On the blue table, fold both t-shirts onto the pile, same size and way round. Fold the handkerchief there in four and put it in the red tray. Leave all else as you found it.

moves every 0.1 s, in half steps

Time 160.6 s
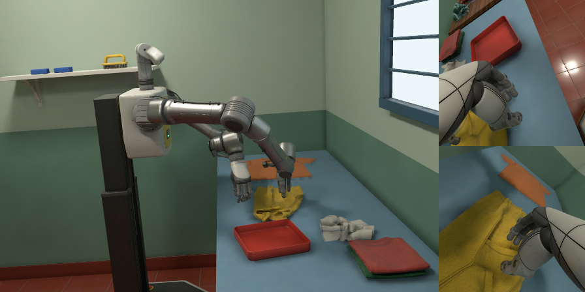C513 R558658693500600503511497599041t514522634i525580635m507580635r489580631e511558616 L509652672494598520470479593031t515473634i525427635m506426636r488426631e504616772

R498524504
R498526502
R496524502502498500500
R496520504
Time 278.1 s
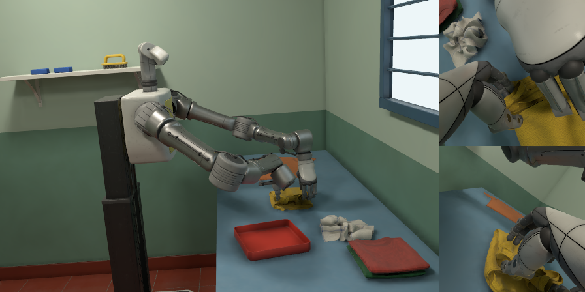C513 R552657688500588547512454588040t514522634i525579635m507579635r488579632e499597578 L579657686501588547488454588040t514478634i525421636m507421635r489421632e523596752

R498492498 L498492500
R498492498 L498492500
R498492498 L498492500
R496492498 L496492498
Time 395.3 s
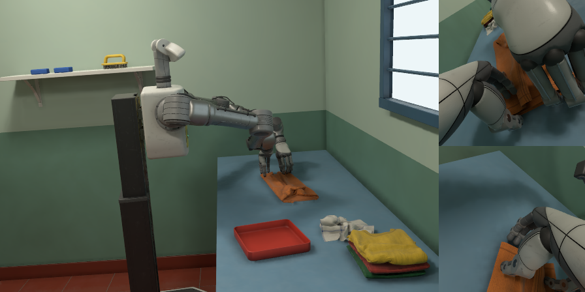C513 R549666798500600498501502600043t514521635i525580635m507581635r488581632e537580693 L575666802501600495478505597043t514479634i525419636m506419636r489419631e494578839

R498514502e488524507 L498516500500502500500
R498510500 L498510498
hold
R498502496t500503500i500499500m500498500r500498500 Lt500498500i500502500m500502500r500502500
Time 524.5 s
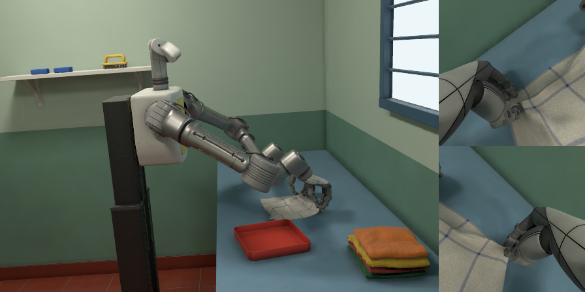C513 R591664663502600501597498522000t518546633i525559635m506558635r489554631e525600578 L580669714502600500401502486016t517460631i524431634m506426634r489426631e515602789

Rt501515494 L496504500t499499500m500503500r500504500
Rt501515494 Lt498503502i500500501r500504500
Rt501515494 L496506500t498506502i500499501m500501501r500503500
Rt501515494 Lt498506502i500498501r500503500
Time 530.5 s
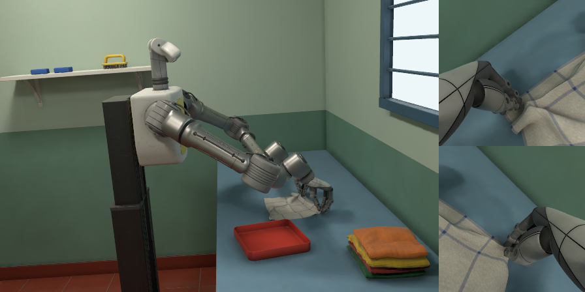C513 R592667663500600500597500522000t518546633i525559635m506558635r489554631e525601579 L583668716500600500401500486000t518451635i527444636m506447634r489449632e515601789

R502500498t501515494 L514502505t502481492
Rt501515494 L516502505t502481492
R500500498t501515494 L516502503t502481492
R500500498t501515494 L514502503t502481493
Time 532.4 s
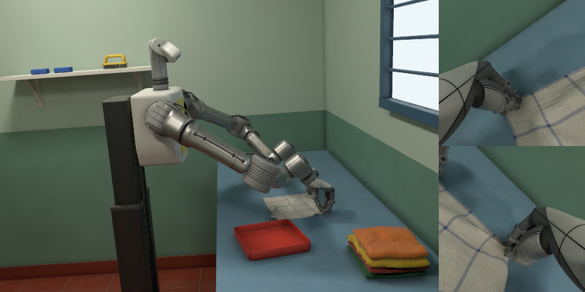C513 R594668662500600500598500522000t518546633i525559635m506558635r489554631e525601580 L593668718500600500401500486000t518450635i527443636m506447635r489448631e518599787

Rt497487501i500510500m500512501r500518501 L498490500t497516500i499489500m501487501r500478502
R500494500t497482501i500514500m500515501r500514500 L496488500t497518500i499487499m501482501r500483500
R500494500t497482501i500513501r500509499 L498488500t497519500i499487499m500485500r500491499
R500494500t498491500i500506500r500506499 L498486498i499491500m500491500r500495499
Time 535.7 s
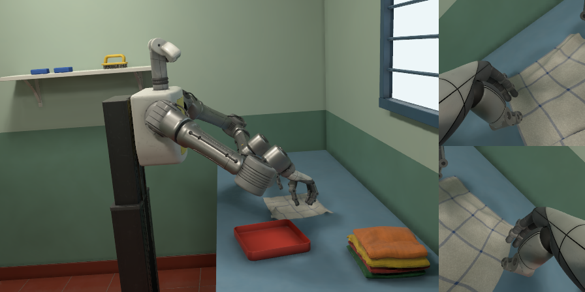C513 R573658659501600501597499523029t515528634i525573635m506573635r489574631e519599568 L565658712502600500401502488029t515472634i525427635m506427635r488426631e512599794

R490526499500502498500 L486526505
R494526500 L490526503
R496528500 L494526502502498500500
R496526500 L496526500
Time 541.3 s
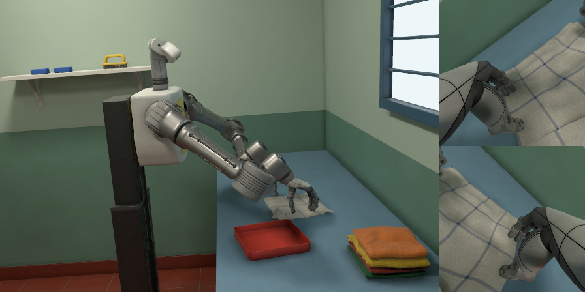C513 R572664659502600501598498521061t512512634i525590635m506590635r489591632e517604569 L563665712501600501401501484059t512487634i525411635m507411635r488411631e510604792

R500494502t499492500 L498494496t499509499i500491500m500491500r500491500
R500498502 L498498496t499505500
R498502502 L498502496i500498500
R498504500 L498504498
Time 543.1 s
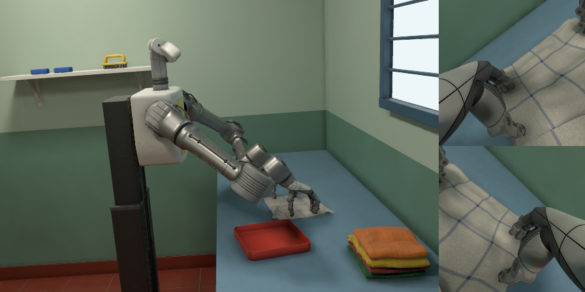C513 R573668659502600501598498521073t511506634i525595635m506595635r489596632e517605570 L563668711501600501401501484073t511494634i525404635m507404635r488404631e509607791

R498502500 L498504500
L498504500
R498502500 L498506500
L498504500
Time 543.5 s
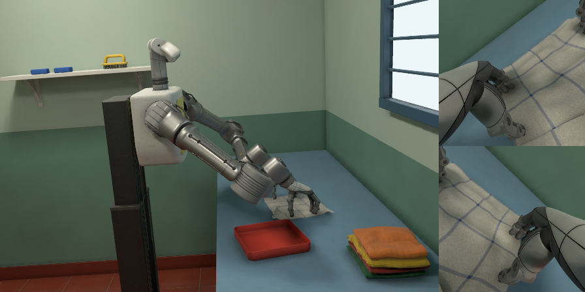C513 R572668659502600501598498521073t511506634i525595635m506595635r489596632e517606570 L563668711501600501401501485073t511494634i525404635m507404635r488404631e509607791

hold
R500500500 Lm500500501
R498502500
L498502500
Rt500503500i500498500m500498500r500498500 Lt500498500i500501500r500503500
R500502500500502500500t500503500i500497500r500495500 L498504500t500494500i500503500m500502500r500506500
Rt500508500i500494500m500497500r500493500 Lt500490500i500505500m500503500
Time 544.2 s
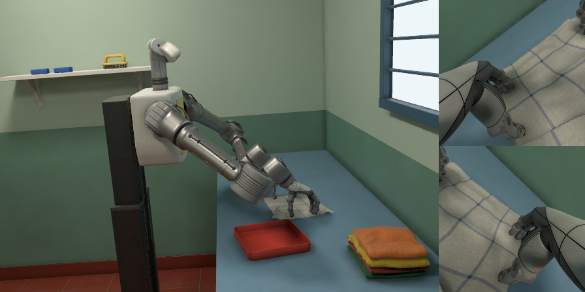C513 R572668659501600501598499521072t511506634i525594635m506594635r489594632e517606570 L563668711502600501401502484073t511494634i525405635m507404635r488406631e509607791

Rt500509500i500494500m500497500r500494500 Lt500490500i500505500
Rt500509500m500497500r500496500 Lt500490500i500504500m500504500r500503500
Rt500509500i500496500m500496500r500496500 Lt500491500i500504500m500504500r500503500
Rt500508500i500496500m500496500r500496500 Lt500491500i500504500m500505500r500504500
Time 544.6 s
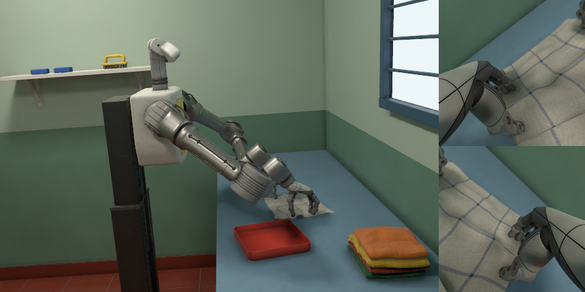C513 R572668660501600501598499521061t512513634i525588635m506591635r489588632e517606571 L563668711501600501401501485063t512488634i525411635m507408635r488411631e509607791

R498500500t500507500i500496500m500496500r500495500 L500502500t500491500i500504500r500504500
Rt500507499i500495500m500495500r500495500 Lt500491500i500503500m500504500r500504500
Rt500497500i500502500m500499500r500503500 Lt500492499i500504500m500504500r500504500
Rt500499500i500500501r500502500 L498504502t500492499i500504500m500504500r500504500
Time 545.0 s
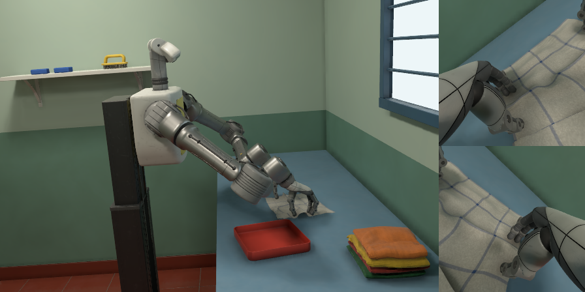C513 R572668660501600501598499521050t513519634i525583635m506586635r489583632e517606571 L563668711501600500401501485053t513483634i525415635m507413635r488416631e509607791

Rt499497500i500502500m500499500r500503500 Lt500492499i500504500m500504500r500504500
R498502500t500501500i500499500m500499500r500497500 Lt500493499i500504499m500504499r500504500
Rt500505500i500497500m500498500r500494500 Lt500495500m500504500r500504500
Rt501509499i500495499m500498499 Lt500498500i500502500
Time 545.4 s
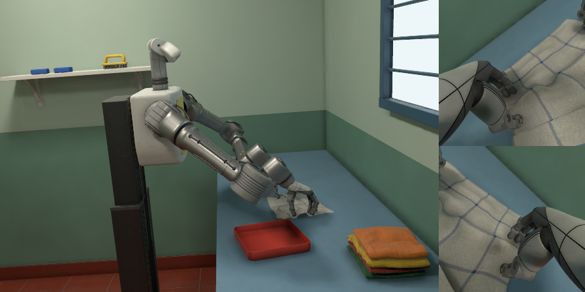C513 R572668660501600501598499521051t513518634i525584635m506586635r489583632e517606571 L563668711501600500401501485042t514477633i525420635m507417635r489421631e509607791

Rt500509499m500497499 L500504500t500499500r500502500
Rt500508499i500496499m500497500r500497500
Rt500505499i500497500m500497500r500497500 Lt500501500i500499500r500499500
Rt500503500 Lt500502500i500498500r500496500
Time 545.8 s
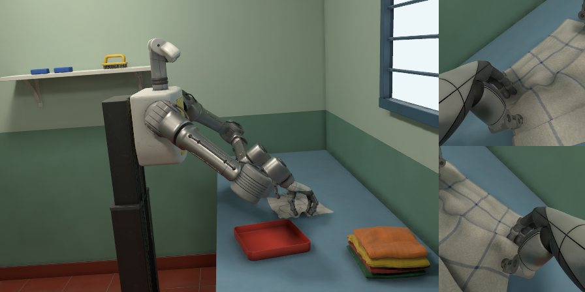C513 R572668660501600501598499521038t515526633i525579635m506582635r489579632e517606571 L563668711501600500401501485042t514478633i525421635m506419635r489422631e509607791

R500502498t499501500m500498500r500497500 Lt500503500r500495500
Lt499503501
Rt499499501r500498500 Li500498500m500499500
Rt499498501 Lt500500501i500500501m500500501r500503500
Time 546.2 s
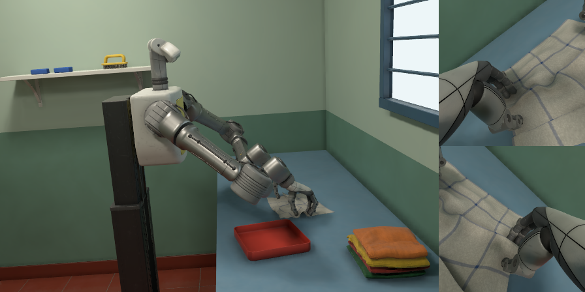C513 R572668660501600501598498521036t515527633i525577635m506581635r489576632e517606571 L563668711501600500401501484043t514478634i525418635m506419635r489418631e509607791

R498504500t499497501i500501501r500502500 Lt500495500i500503500m500502500r500506500
R498504500t499495501i500502501r500504500 L498506500t500492499i500506500r500506500
R498502500m500499501r500505500 Lt500492499m500503499r500505500
Rt499497501i500499500m500497501r500501500 Lt500491498i500504499m500503499r500503500
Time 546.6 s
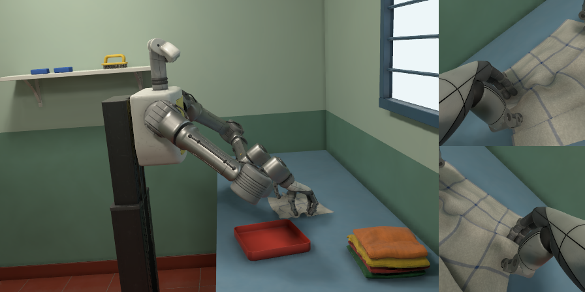C513 R572668660501600501598498521038t515526634i525579636m506580635r489580632e517606571 L563668711501600500401501485035t515474634i525423635m506421635r489424631e509607791

Rm500497500 L498504500t500493499i500504499m500503500r500503500
Rt500500501i500497500r500497500 Lt500495499m500503500
Rt500502500r500496500 Lt500497500r500502500
R498502498t500506499i500496499m500498500r500494500 L498504500t500497500i499502500m500502500r500502500
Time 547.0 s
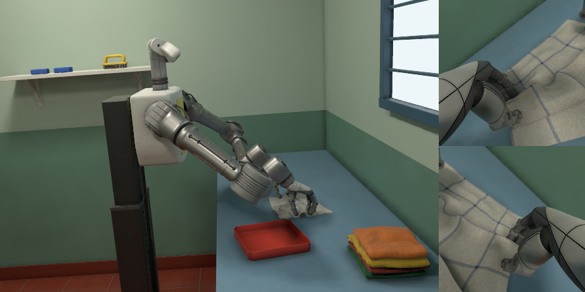C513 R572668660501600501598499521034t515526634i525576636m506578635r489576632e517606571 L563669711501600501401501485028t515469633i525426634m506424635r489427631e509607791

Rt501508498i500495499m500497500r500494500 Lt500497500
Rt500506499i500497499 Lt500497500i500502500m500502500r500502500
Rt500502500 Lt500498500r500502500
Rt500503500i500498500m500498500r500498500 Lt500496499i500502500
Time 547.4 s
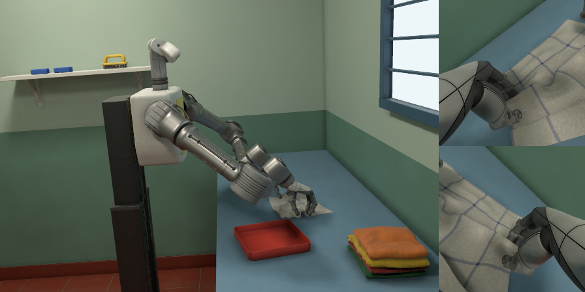C513 R572668660502600501598498521025t516532633i525572635m506575635r489571632e517606571 L563668711501600500401501485025t515469633i525428634m506426634r489429631e509607791

R498502500t500504499 Lt500496499i500502500m500502500
Rt500504499i500498500m500498500r500498500 Lt500495499r500501500
Rt500501500 Lt500497500
Rt499499501r500499500 Lt499499500r500502500
Rt499497501i500501500r500499500 Lt499502501
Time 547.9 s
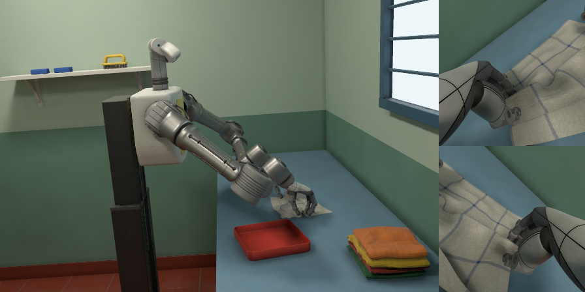C513 R573669660502600501598498521020t516535633i525570635m506573635r489569632e517606571 L563669711502600500401502484019t516464632i525430634m506428634r489431631e509607791

Rr500499500 Lt499503501i500499501
Rr500499500 Lt499504501r500501500
Rr500499500 Lm500500501
Rt499500500i500498500m500499500 Lt499500500i500501500m500501500r500501500
Rt500504499i499496500m500497500 Lt500495499i500503499m500503500
Rt500505499i499495500 Lt500494499i500504499
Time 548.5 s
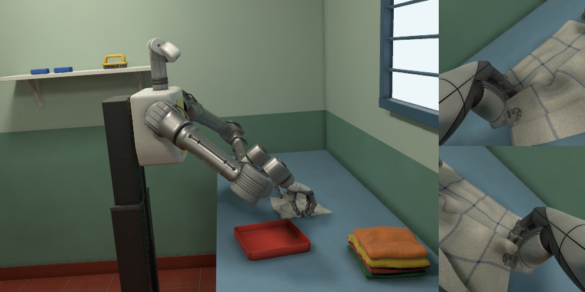C513 R572669660502600501598498521018t516536633i524569635m506571635r489567632e517606571 L563669711502600500401502484018t516465633i524431634m506430635r489433631e509607791

R498500500t500505499 Lt500494499r500501500
Rt500504499i500497499m500498499r500499500 L498502500t500496499m500501500
Rt500503499r500498500 Lt499497500i500502500m500501500r500502500
R498498500t499503500i500498500m500498500 L498500500t499498500m500501500
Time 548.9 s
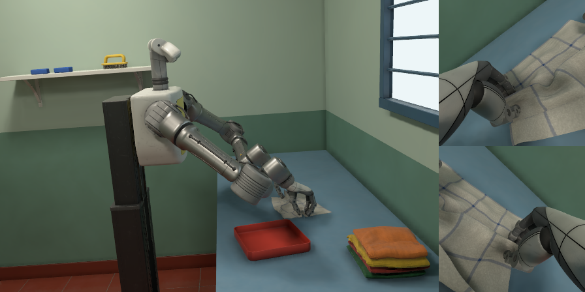C513 R572669660502600501598498521010t517541632i524565634m506569634r489566632e516606571 L563669711502600501401502484011t517460632i524434634m506432634r489434631e509607791

R498496500t499502500i500499500 Lt499499500i500502500m500501500
Rt499501500r500499500 L498498500t499498499i500502500m500502500r500502500
R498496500t499502500i500498500m500498500r500498500 Lt499498499
R498494500t499502500i500498500 L498496500t499498500i500502500m500502500
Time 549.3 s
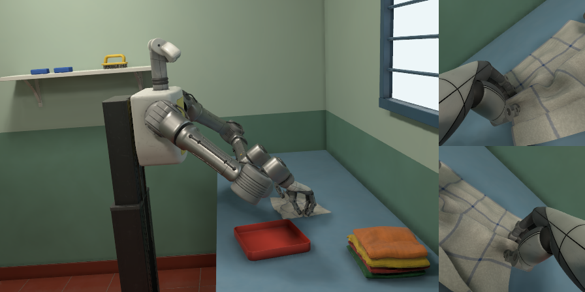C513 R572668660502600501598498521007t517543632i524564634m506567634r489564632e517606571 L563669711501600501401501484007t517458631i524436634m506434634r489436631e509607791

Rt499502500r500498500 Lt499499500r500501500
Rt499502500i500498500m500498500r500498500 L498496500t499499500m500501500r500501500
Rt499502500r500498500 Lt499498500i500501500m500501500r500502500
R498498498t499502500i500498500m500498500 Lt499498500i500501500m500501500
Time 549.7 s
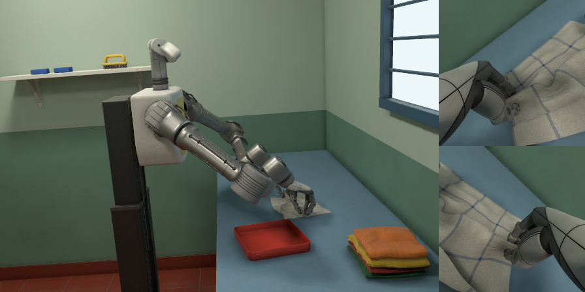C513 R572668660502600501598498521002t518545632i524562634m506565634r489562632e517606570 L563668711501600501401501484004t518457632i524437634m506435634r489438631e509607791

Rt499502499i500498499m500498499r500498500 L498498500t499499500m500501500
R498498500t499502499i500498499r500498500 Lt499498500i500502500m500502500r500501500
Rt499502499m500498500 Lt499498500r500501500
Rt499502500i500498500 L498498500t499498500
Rt499502499 Lt499498499i500502499m500502500r500502500
Rt499502500 Lt499498499r500502500
Rt500503499m500499500r500499500 Lt499498499i499503500m500502500r500502500
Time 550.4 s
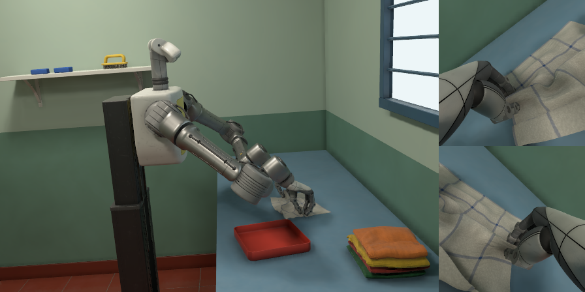C513 R572668660502600501598498521000t518545632i524560634m506563634r489560631e517606570 L563668711501600501401501484001t518455632i525439634m506437634r489440632e509607791

Rt500503499 Lt499497500
Rt500503499i500498500 Lt499497500
Rt500503499r500499500 Lt500496499i500503499m500502500r500501500
Rt500503499i500497499m500499499 Lt500495499i500504499r500502500
Rt500504499m500498500 Lt500495498m500503499
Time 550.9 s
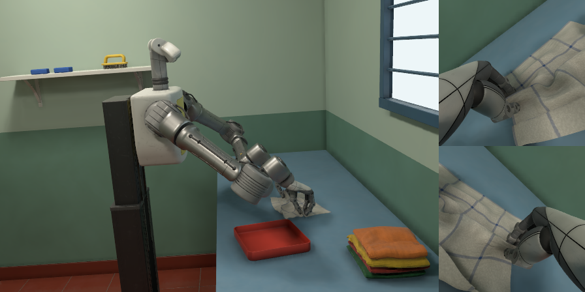C513 R572668660502600501598498521000t518545632i525560635m506562634r489558632e517606570 L563668711501600501401501484000t518455633i524440635m506438635r489442632e509607791

R498494500t500506498i499496498m500498499 L498494500t500493498i499505499m500503499r500502500
R498488500t500506498 L498490500t500492497i499506498m500504499
R498482498t500506498m500497499 L498482500t500492497
R496474498t500506498 L496474500t500491497i499506498r500501500
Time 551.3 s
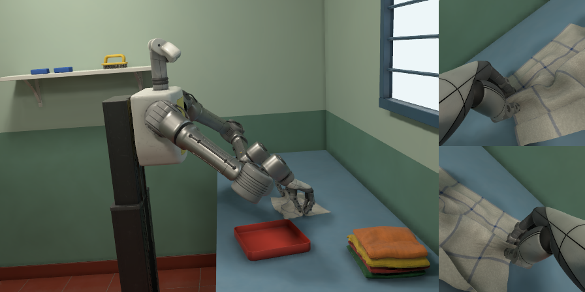C513 R572665659502600501598498521000t518546632i524560634m506562635r489558631e517605570 L563666711501600501401502484000t518456633i524440635m507440635r489444632e509606792

R496466498t500506498 L496466500500498500500t500491497
R496462498498502500500t500506498 L494460500t500491497
R494460498498502502500t500506498r500499500 L494458500t500491497i500507498m500504499e512478505
R492458498498500506500t500506498 L492458500498500504500t500491497
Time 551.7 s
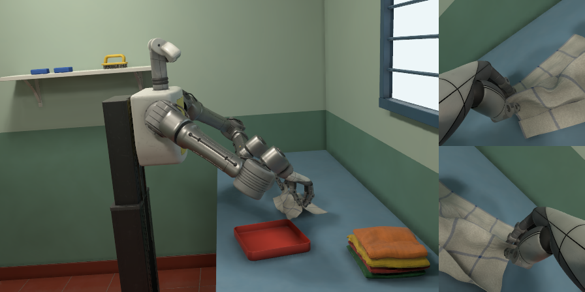C513 R572657659501600500598499520000t518546632i524560634m506562635r489558632e518602569 L562658711501600500401501484000t518456633i525440635m507440635r489444632e510603793

R490458497498500508500t500506498e516468495 L492458500498500506500t501490497r500501500
R488458497500500508500t500506498e516468497 L488460499500500508500t501490496
R486460497500500506500t500506498e514468495 L486460499500500508500t501490496i498507497
R484460497498500506500t500506498e512472497 L486458499500500508500t501490496r500501500
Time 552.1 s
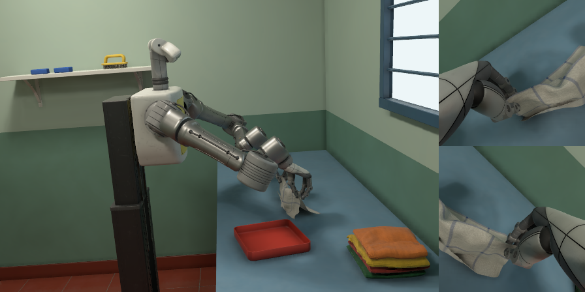C513 R569649658496600499598504520000t518546632i524560634m506562635r489557631e521595568 L560649711496600499401496484000t518456633i525441635m507440636r489445632e512598794

R484460499498500508500t500506498 L484460499500502508500t501490497
R484458497497500510500t500506498 L484460499500500508500t501489497
R482460497497500510500t500506498 L482460497499500510500t501490497
R482462497497500512500t500506498i500495499 L482460497499500512500t501490497
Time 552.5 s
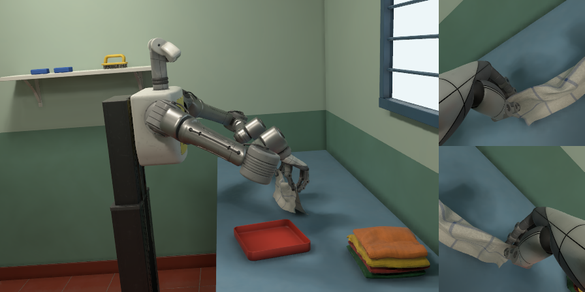C513 R565641658489599497597511519000t518546632i524560634m506562635r489557631e523590567 L556641711489599498402489484000t518455633i524440635m507440636r489446632e514594795

R482464497497500514500t500506498 L482464497499500514500t501490496
R482468497497500514500t500507498 L484468497497500512500t501490496
R486474499499500510500t500507498 L486474499497500510500t501490496
R488482499500500508500t500507497i499495498m500497499r500499500 L488482499500500508500t501490497m499505498
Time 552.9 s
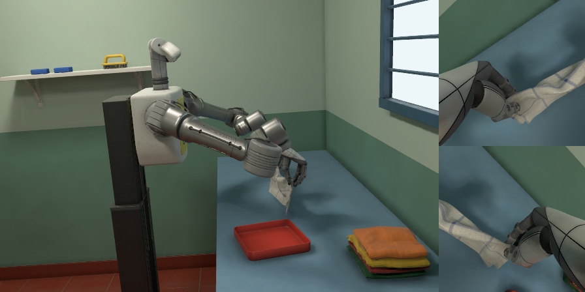C513 R562635657481598496596520519000t518546633i525560635m506562635r489557631e526585567 L553635711481598496403481484000t518455633i524440635m507440636r489446632e516590795

R492488498t500508497m500496499 L492488500t501490497
R496492498t500508497i499494498 L494494498t501490497
Rt500508497 Lt501490496
Rt500508497 L498498500t501490496
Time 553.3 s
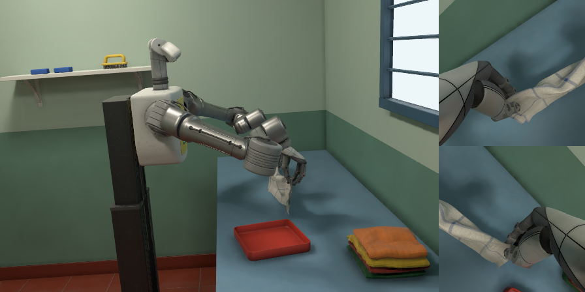C513 R562634657480598496596521519000t518546633i525559635m506562635r489556631e526584567 L552634710480598497403480484000t518455634i524440635m506440636r489446632e517589795

Rt500508497 Lt501490496
Rt500508497 Lt501490496
Rt500508497 Lt501489497
Rt500508497 Lt501489497
Rt500508497 Lt501489497
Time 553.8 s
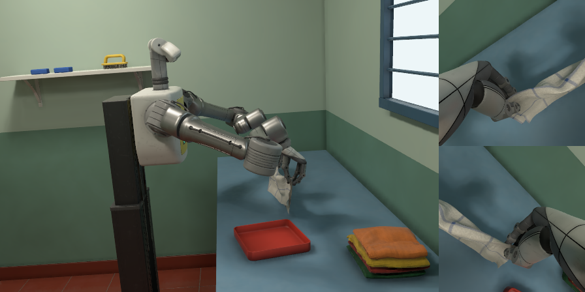C513 R562634657480598496596521519000t518546633i525559635m506562635r489556631e526584567 L552634711480598497403480484000t518455634i524440635m506440636r489446632e517589795

Rt500508497 Lt501489496i499509497r500501500
Rt500508497 Lt501489496
Rt500508497 Lt501489496
Rt500508497 Lt501489496
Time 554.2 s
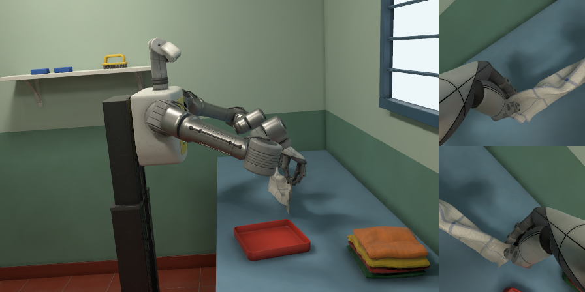C513 R562634657480598496596521519000t518546633i525559635m506562635r489556631e526584567 L552634711480598497403480484000t518455634i525440636m506440636r489447632e517589795

Rt500508497 Lt501489496
Rt500508497 Lt501489496
Rt500508497 Lt501489496
Rt500508497 Lt501489496
Rt500508497 Lt501489496
Rt500508497 Lt501489496
Rt500508497 Lt501489496
Rt500508497 Lt501489496
Rt500508497 Lt501489496
Rt500508497 Lt501489496
Rt500508497 Lt501489496
Rt500508497 Lt501489496
R500498500t500508497 L500498500t501489496
R504498500500500498500t500508497 L504498500500500498500t501489496e504492500
R510496501500500494500t500508497 L510496501500500496500t501489496
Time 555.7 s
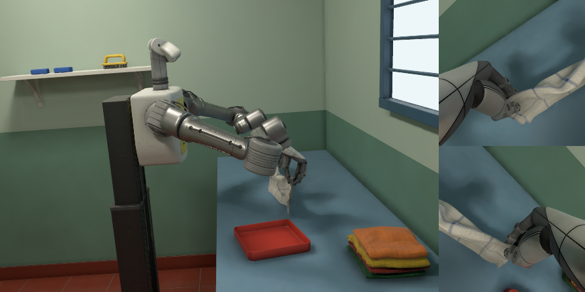C513 R563634657480598496596520519000t518546633i525559635m506562635r489556631e526584567 L553634711481598497403481484000t518455634i525440636m506440636r489447632e517588795

R518496499500500492500t500508497 L518496499500500492500t501489496
R524496499503500490500t500508497 L524494499501500490500t501489496
R530496500503502486500t500508497e500500500 L530494502503500488500t501489496
R532496500503502484500t500508497 L532496502503500486500t501489496
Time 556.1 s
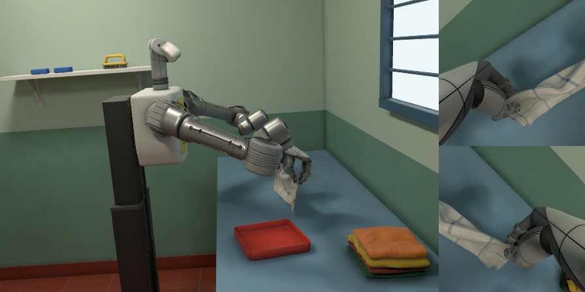C513 R569633658489599498598512519000t518546633i525559635m506562635r489556631e526584567 L559633711488599498402488484000t518455634i525440636m506440636r489447632e518588795

R534494502503500484500t500508497 L534496502503500484500t501489496
R532496502503500486500t500508497 L534496502501500484500t501489496
R532496502503500486500t500508497 L534496502501500484500t501489496
R534498502503500484500t500508497 L534496504503500484500t501489496
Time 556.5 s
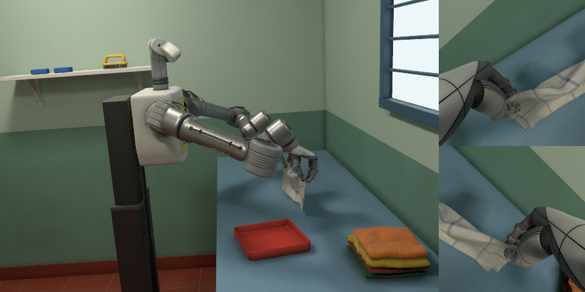C513 R577633658499600500598501519000t518546633i525559635m506562635r489556631e526585568 L568633712499600500401499484000t518455634i525440636m506440636r489447632e518588794

R534498502503500484500t500508497 L534496504503500484500t501489496
R534498502503500484500t500508497 L534498502501502486500t501489496
R534498502503500486500t500508497 L534500504501500486500t501489496
R536500502503500486500t500508497 L534498504501500486500t501489496e504498496
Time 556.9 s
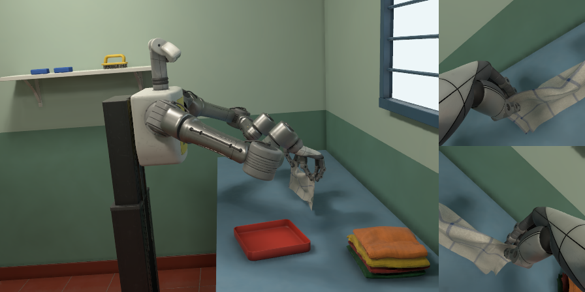C513 R585633659509600502598491519000t518546633i525559635m506562635r489556631e526587569 L576633713509600501402509484000t518455634i525440636m506440636r489447632e518589793

R536500504503500486500t500508497 L536498504503500486500t501489496
R536500504503500486500t500508497e503506510 L538498504503500486500t501489496
R538498504503500486500t500508497 L538500504501500486500t501489496
R538498504503500486500t500508497 L536500506501500486500t501489496
